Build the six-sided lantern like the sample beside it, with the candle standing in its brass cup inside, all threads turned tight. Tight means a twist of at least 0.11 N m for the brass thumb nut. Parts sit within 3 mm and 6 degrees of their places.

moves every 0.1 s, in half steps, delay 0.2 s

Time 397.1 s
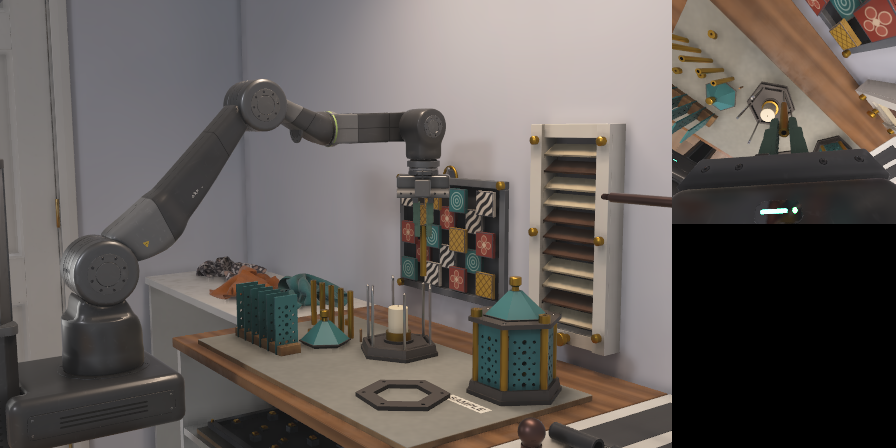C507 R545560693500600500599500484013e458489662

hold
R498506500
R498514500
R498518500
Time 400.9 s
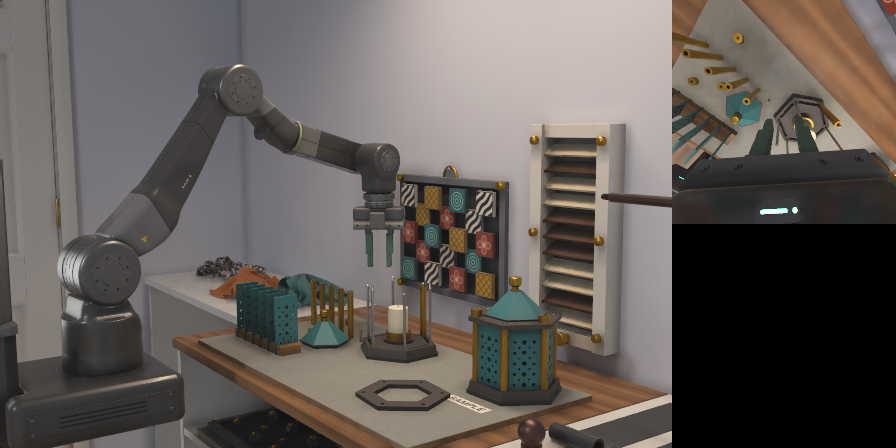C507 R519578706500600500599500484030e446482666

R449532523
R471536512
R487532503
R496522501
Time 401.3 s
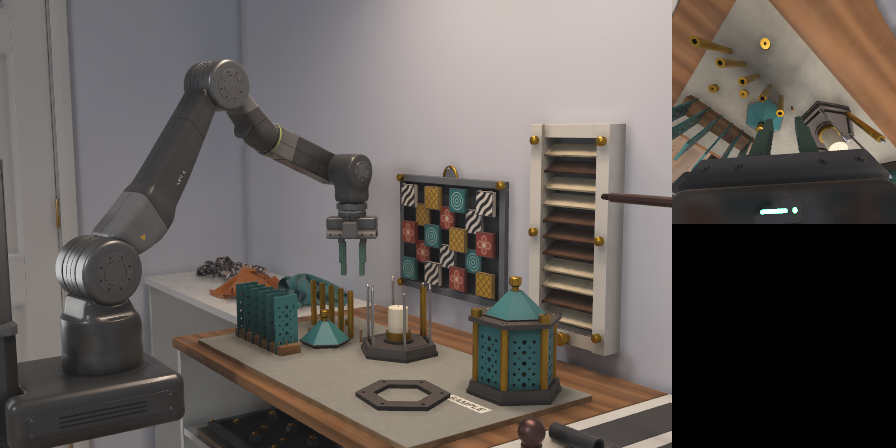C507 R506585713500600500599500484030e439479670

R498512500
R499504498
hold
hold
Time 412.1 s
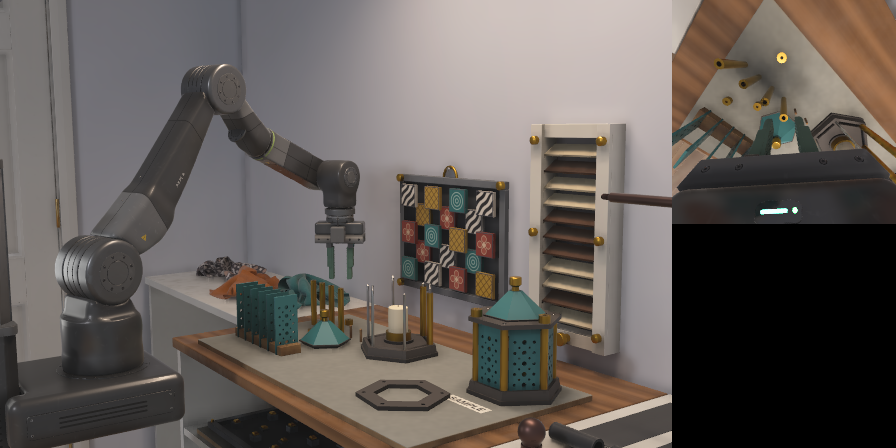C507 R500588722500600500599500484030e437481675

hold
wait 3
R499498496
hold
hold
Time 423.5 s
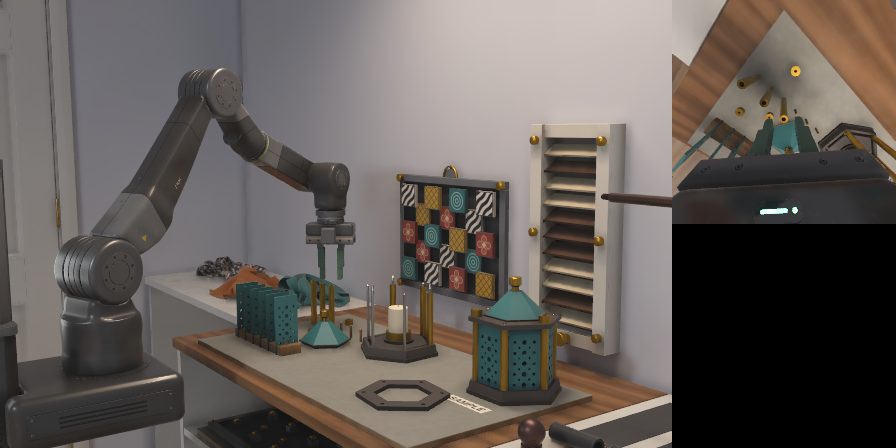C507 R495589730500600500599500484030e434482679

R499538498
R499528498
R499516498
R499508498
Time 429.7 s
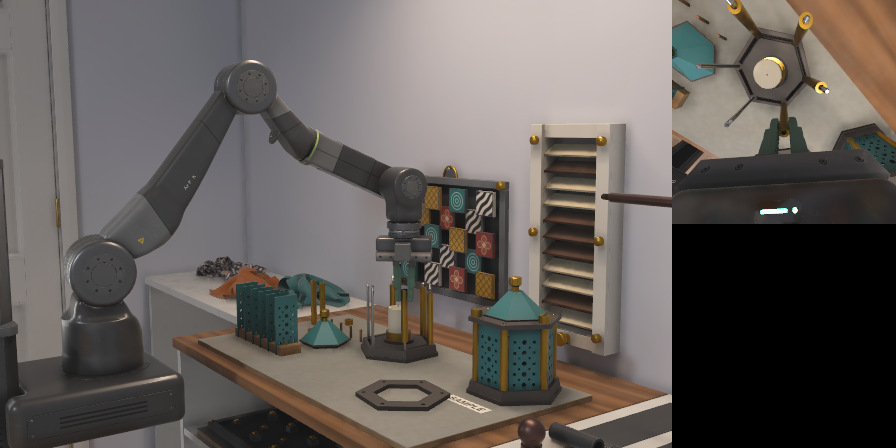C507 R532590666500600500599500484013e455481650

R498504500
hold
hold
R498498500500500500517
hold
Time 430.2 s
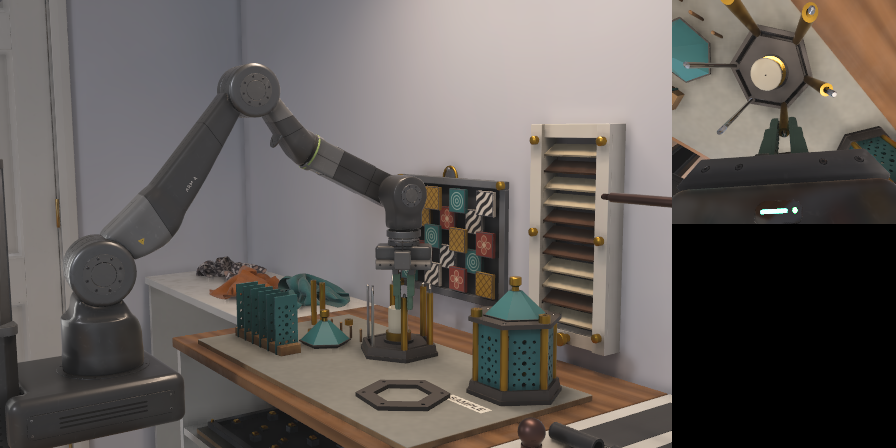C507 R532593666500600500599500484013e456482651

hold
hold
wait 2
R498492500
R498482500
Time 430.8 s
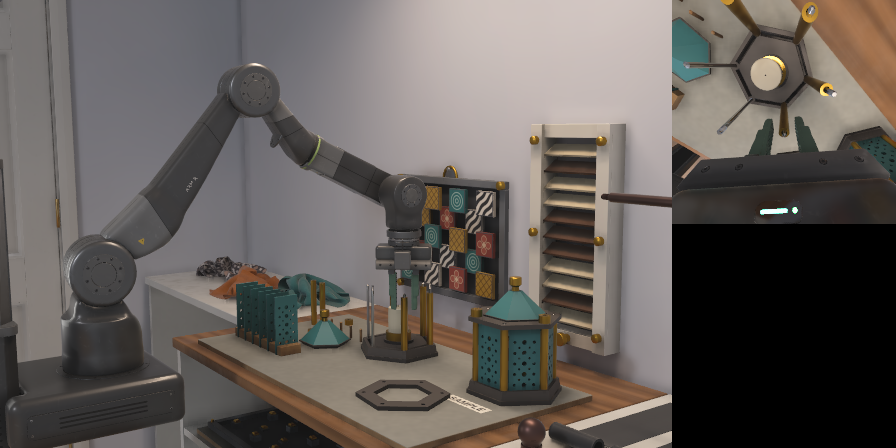C507 R532593666500600500599500484030e456482651

R498466500
R498450500
R492450508
R482462525
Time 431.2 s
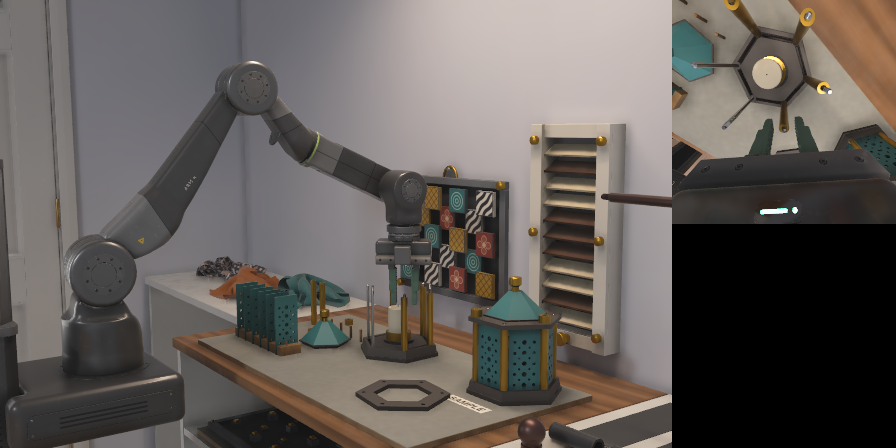C507 R532589666500600500599500484030e455481650

R470478549
R457488570
R450494583
R445498586
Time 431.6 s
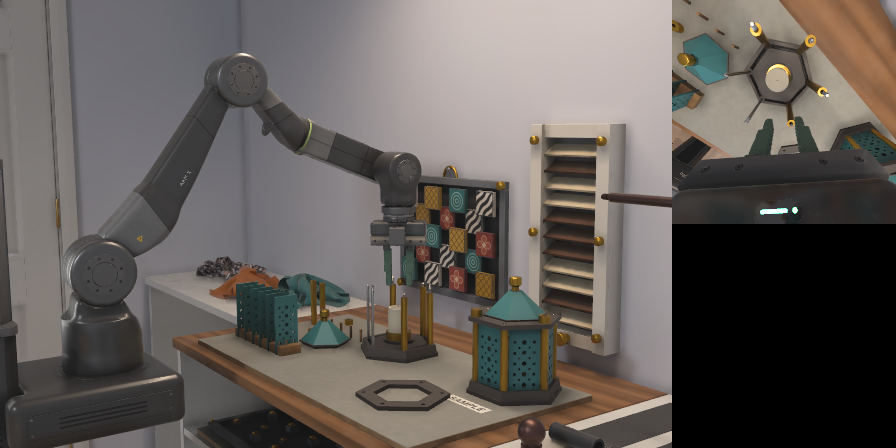C507 R529581672500600500599500484030e450477651

R445500586
R447500588
R447504588
R447506586
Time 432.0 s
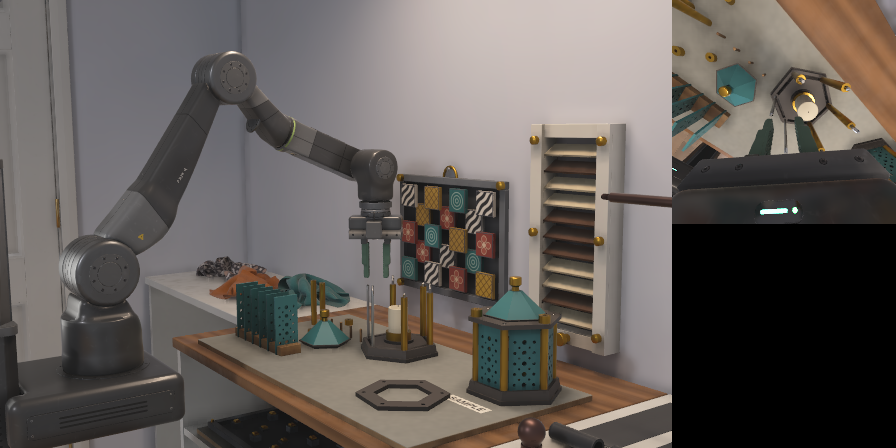C507 R518580690500600500599500484030e443476659

R447506586
R447506586
R447506586
R448506584
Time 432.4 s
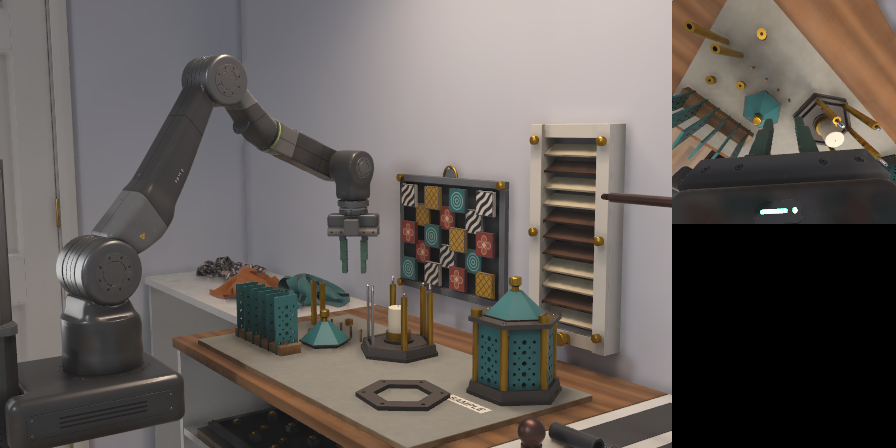C507 R506582710500600500599500484030e438477667

R449510578
R455510570
R465512555
R476516540
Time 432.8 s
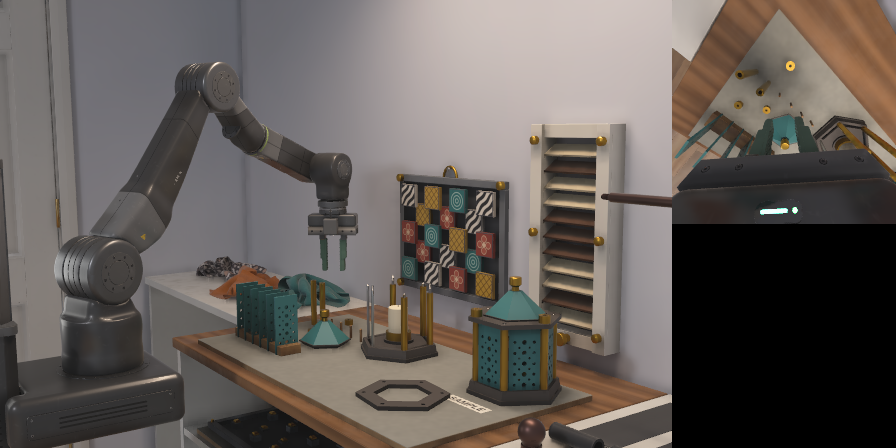C507 R495584729500600500599500484030e433480677

R485520521
R494516507
R498510500
R500504498
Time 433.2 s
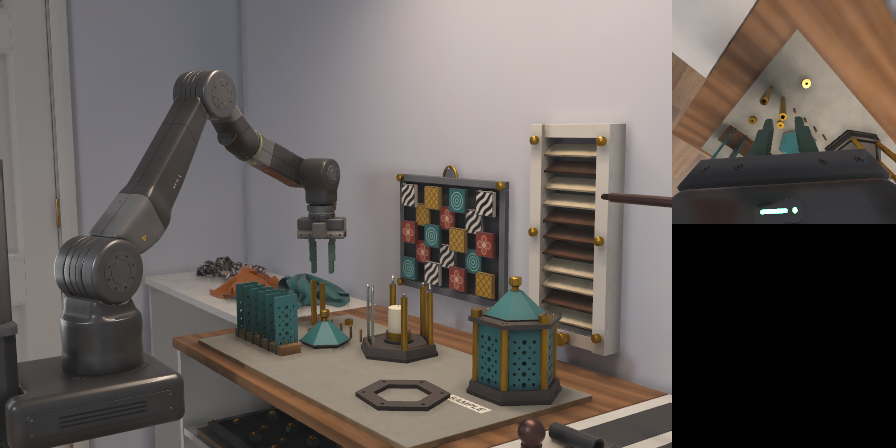C507 R489588739500600500599500484030e431483682

hold
hold
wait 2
R499498496
R501498494
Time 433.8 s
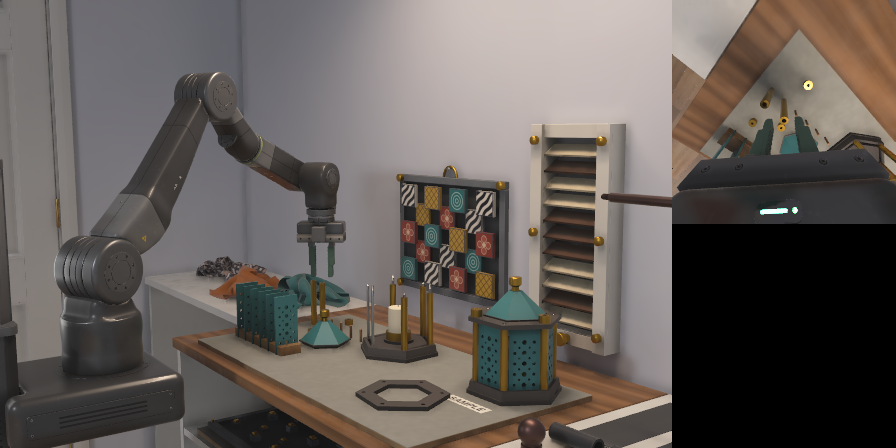C507 R489589739500600500599500484030e432484683

hold
hold
hold
R497510497
R495524497
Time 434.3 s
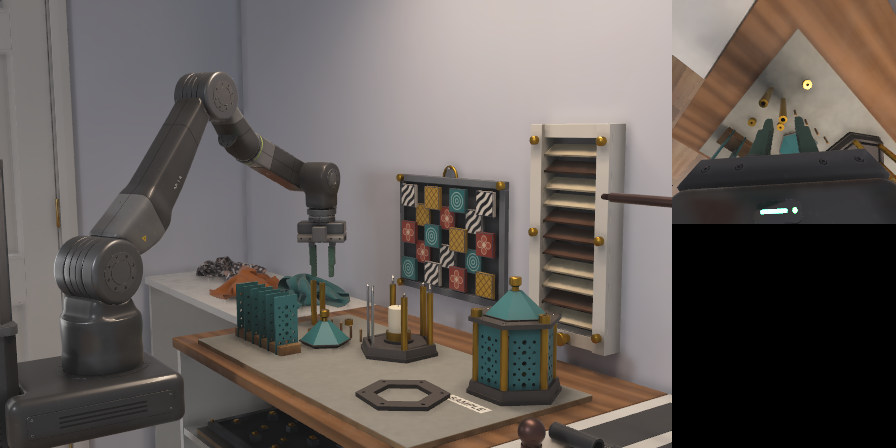C507 R490589739500600500599500484030e432484683

R497534497
R499538498
R499530498
R499518498
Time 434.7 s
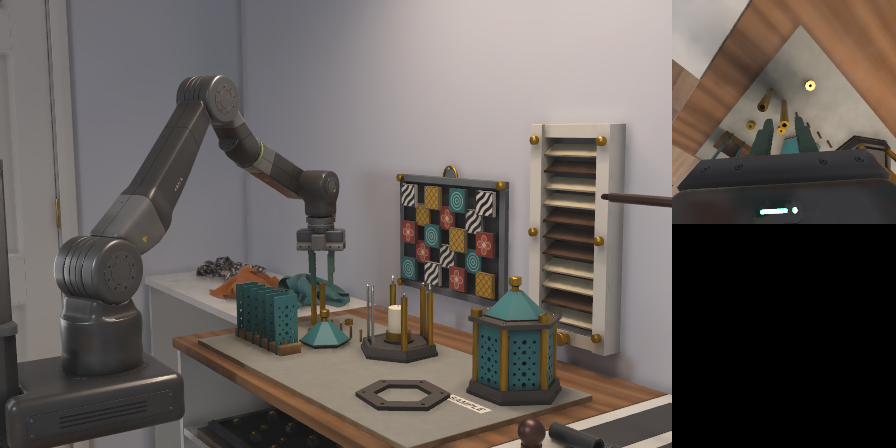C507 R489595739500600500599500484030e432485684

hold
hold
hold
R500498498500500500477
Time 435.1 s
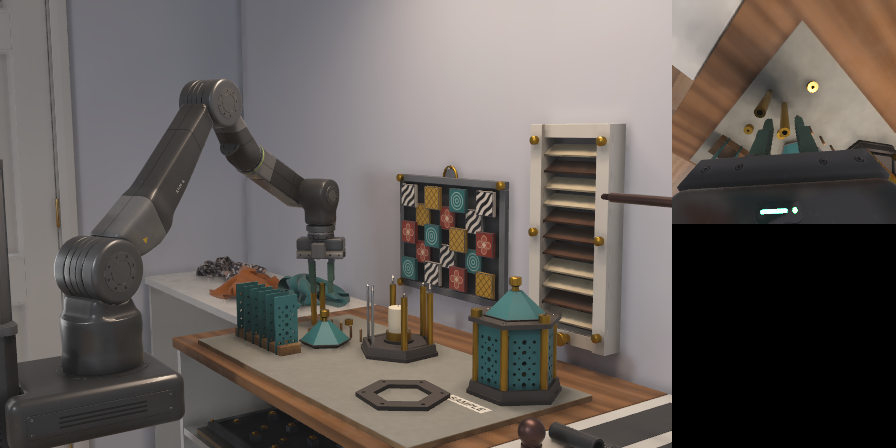C507 R489599738500600500599500484030e433487686

hold
hold
hold
hold
hold
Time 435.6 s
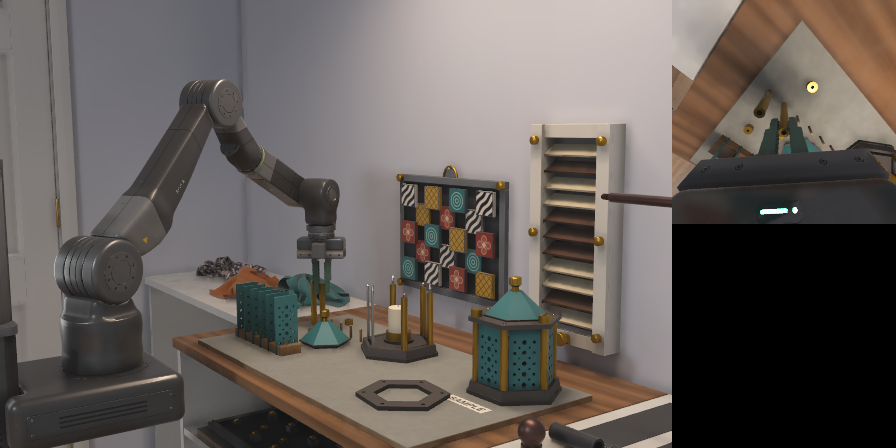C507 R489599739500600500599500484013e434487686

R499492498
R499480498
R499464498
R499450498
R505446489
R512448474
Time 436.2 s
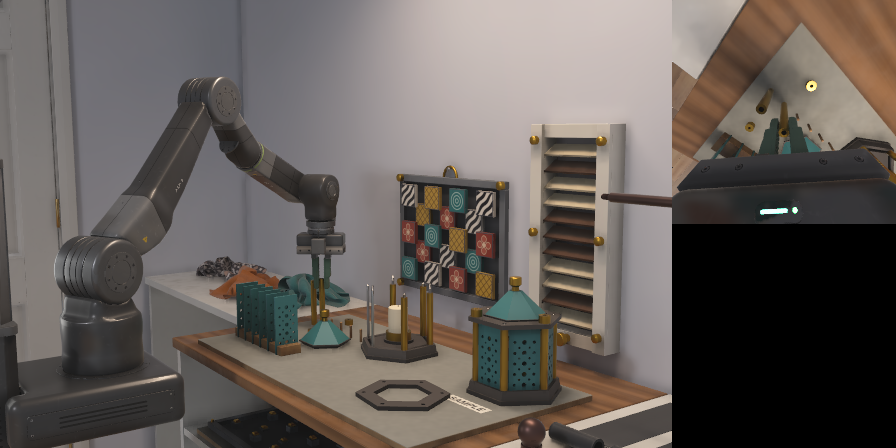C507 R489595738500600500599500484013e433486685

R523446454
R533444436
R538442425
R539444423
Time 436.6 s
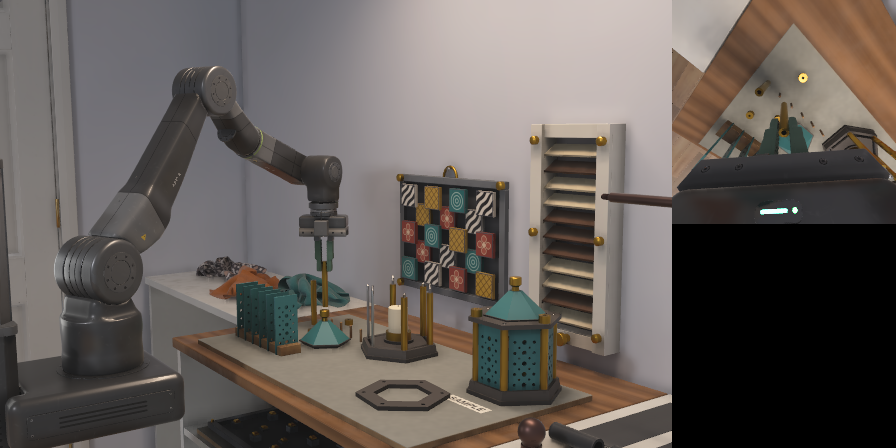C507 R492584733500600500599500484013e431480678

R539446421
R541448421
R541450421
R541452419
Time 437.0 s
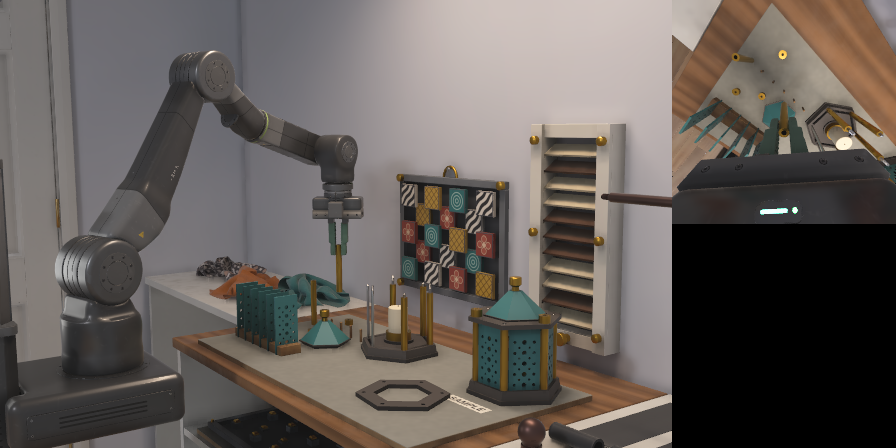C507 R500571717500600500599500484013e432474667

R539456423
R534462432
R527476445
R520492459
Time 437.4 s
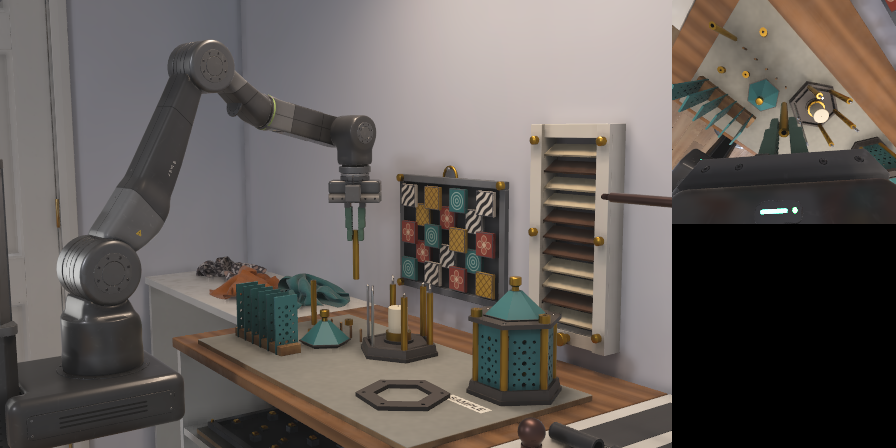C507 R509561700500600500599500484013e433470658

R512504476
R504510491
R499510498
hold
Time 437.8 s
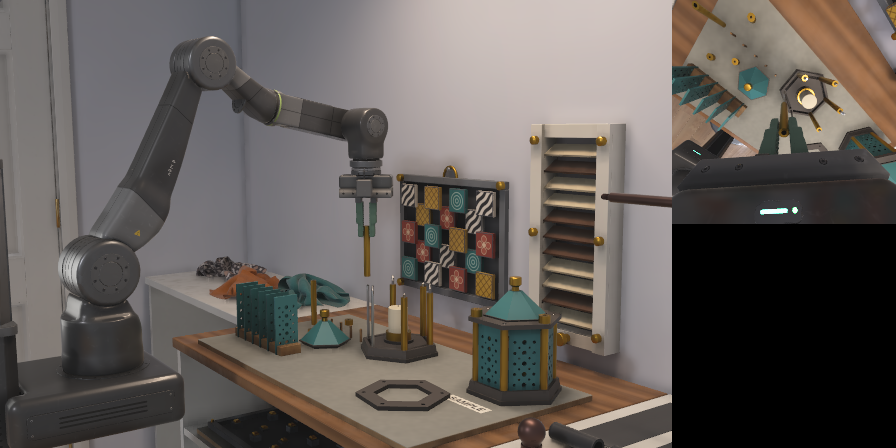C507 R514559690500600500599500484013e435469654

hold
hold
R498498500
hold
R498498501
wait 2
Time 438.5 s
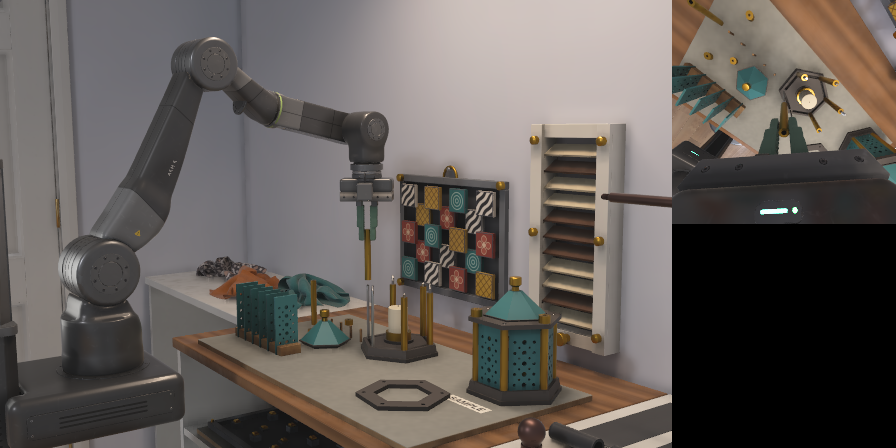C507 R515561690500600500599500484013e435470654

hold
R498506500
R498514500
R498520500
R498522500
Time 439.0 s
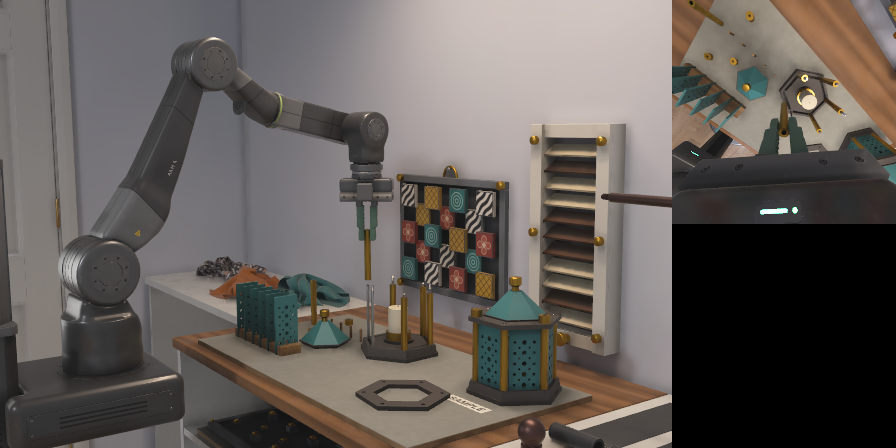C507 R514561691500600500599500484013e436470654

R498532500
R498546500
R498564500
R498574500
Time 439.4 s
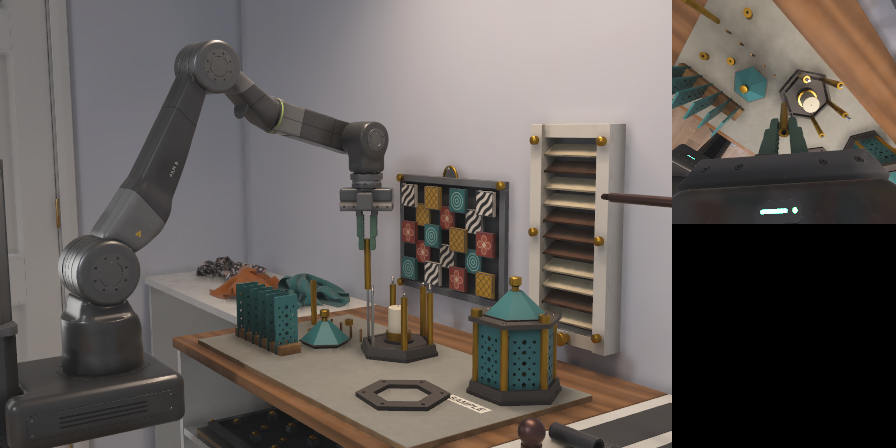C507 R514567691500600500599500484013e437471655

R498572500
R498562500
R498552500
R498540500
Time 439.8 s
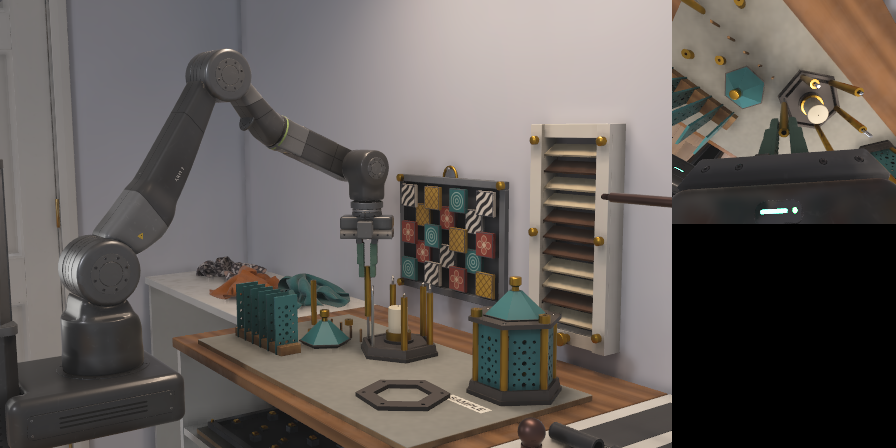C507 R514582691500600500599500484013e442475659

R498526500
R498514500
hold
R498500500
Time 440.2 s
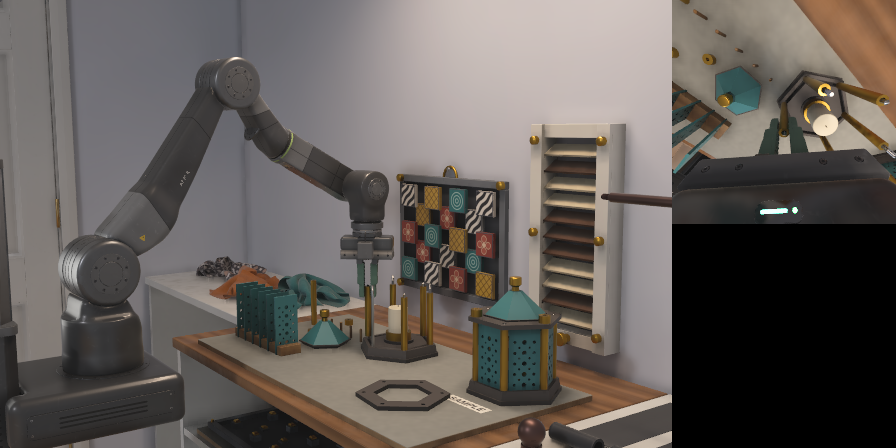C507 R515592691500600500599500484013e445479661

hold
hold
R498500500500500500517
hold
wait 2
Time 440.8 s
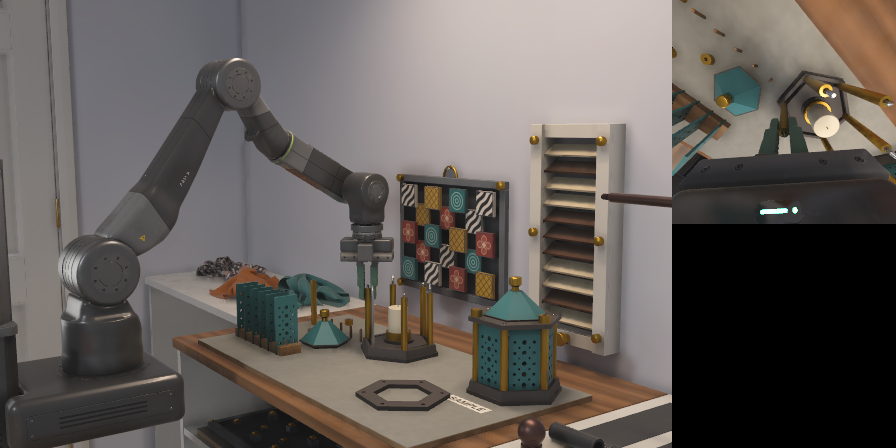C507 R514593691500600500599500484013e446479662

hold
hold
R499492498
R499480498
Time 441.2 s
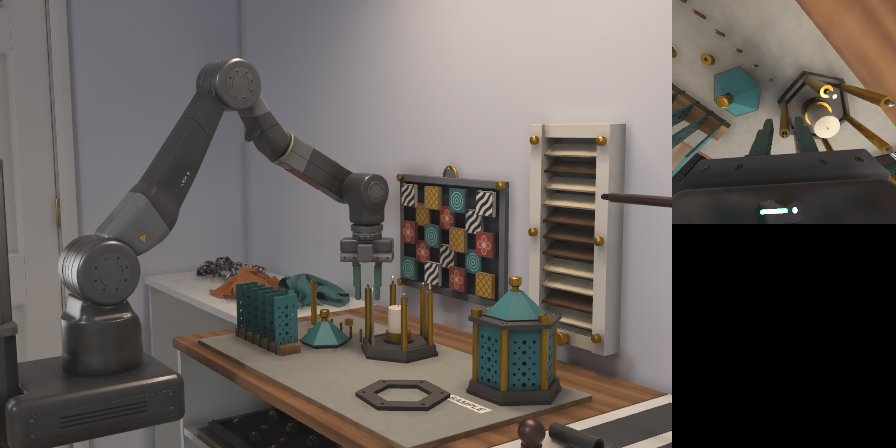C507 R514593691500600500599500484030e446479662

R498464500
R498448500
R492448508
R483464527
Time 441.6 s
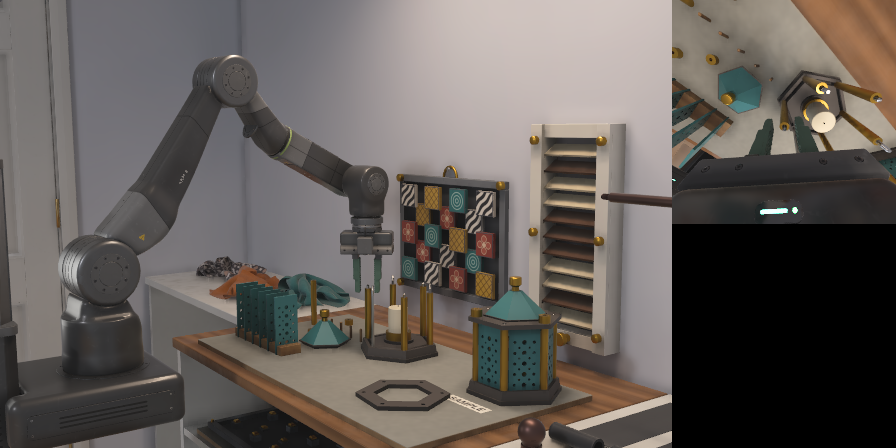C507 R514588691500600500599500484030e444477661

R471480553
R458490574
R449496587
R449500589
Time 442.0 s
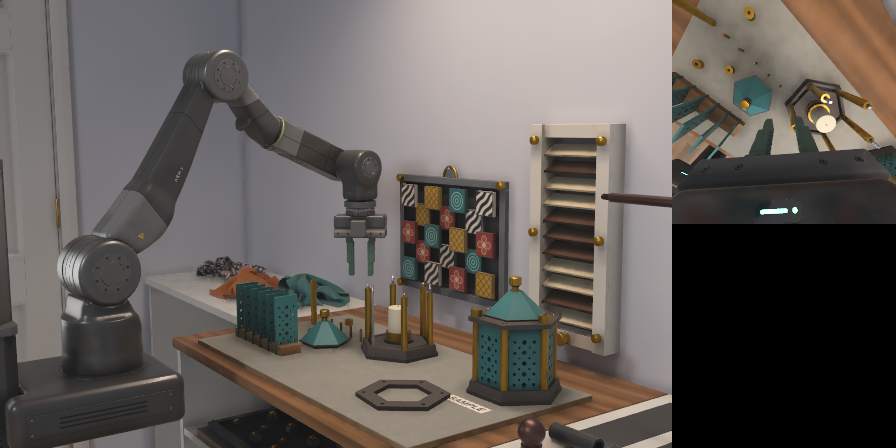C507 R510581699500600500599500484030e440475661

R449504589
R449506589
R449508589
R451510589
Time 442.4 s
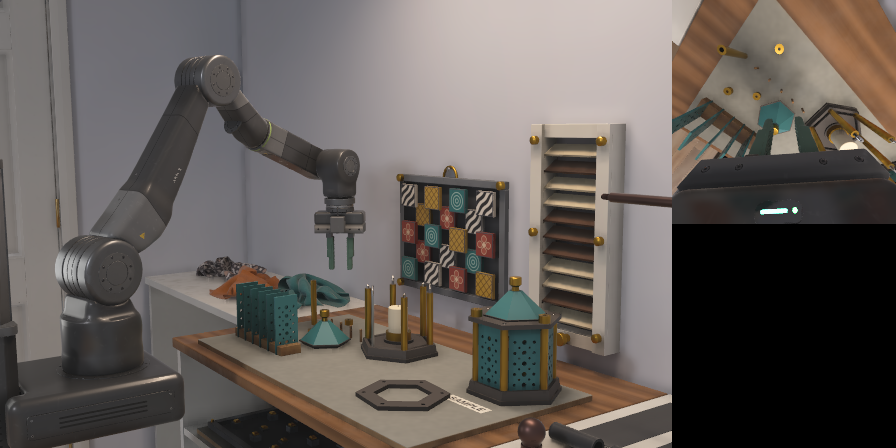C507 R499581719500600500599500484030e434476670

R454510584
R458512574
R464516559
R474520541
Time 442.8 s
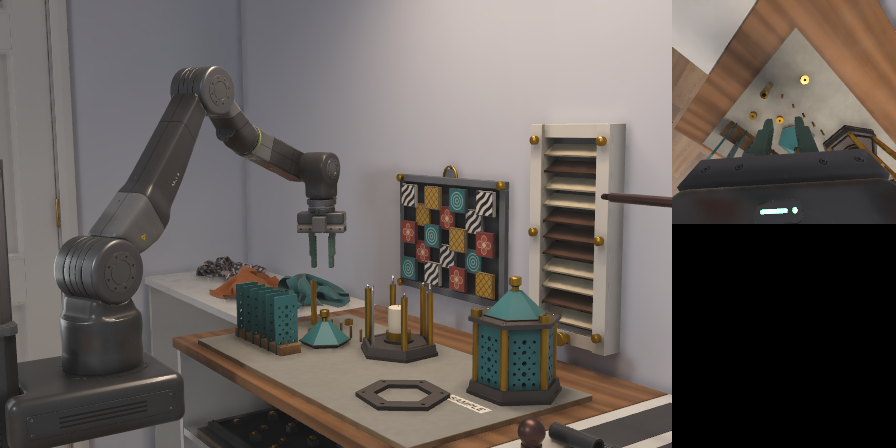C507 R489584739500600500599500484030e430481680

R486520524
R494516507
R498510500
hold
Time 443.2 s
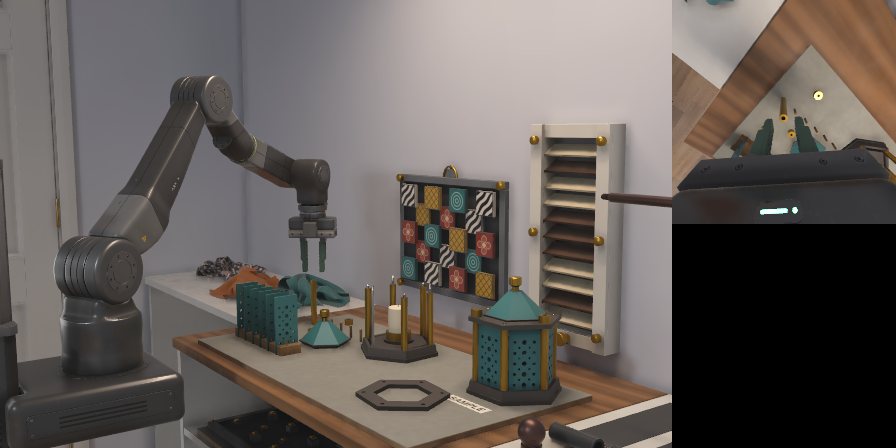C507 R484588747500600500599500484030e429485687

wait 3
R499500496
R501498494
hold
hold
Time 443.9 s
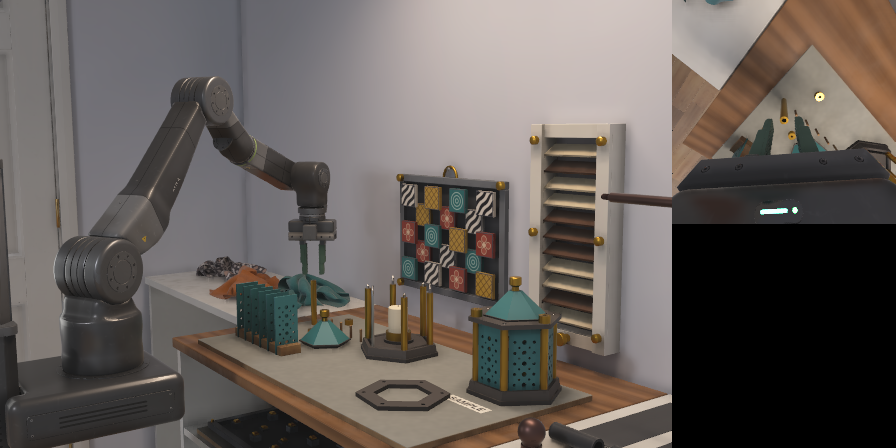C507 R484589747500600500599500484030e429486687

hold
R497512497
R495524497
R497534497
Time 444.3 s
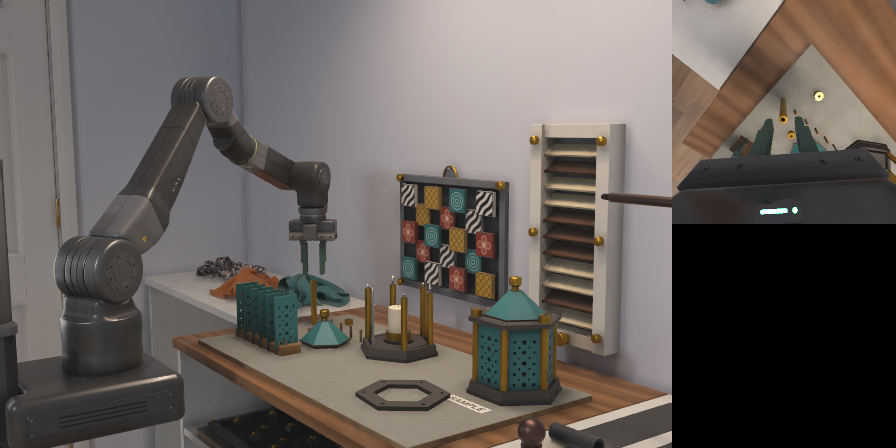C507 R484589747500600500599500484030e429486687

R499536498
R499530496
R500518498
R500506498
